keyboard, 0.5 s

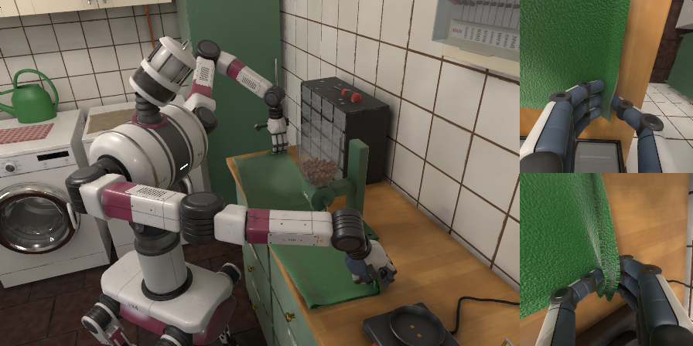R 256 723 723, 42 87 26, 88 -47 12, 7, tips 0 -13 145, 23 10 146, 0 12 147, -23 10 146. L 35 727 1502, 1 100 0, -27 0 96, 10, tips 0 14 145, 23 -13 147, 0 -14 147, -23 -13 147. Camera 1640, -3 49 87, 100 6 0

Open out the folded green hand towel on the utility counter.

R> d6 r6 w1 i1 l2 z22 thumb 0 -8 0 index 0 8 0 middle 0 9 1 ring 0 8 0 L> a1 r2 w6 z17 thumb 0 5 0 index 0 -6 0 middle 0 -7 0 ring 0 -6 0
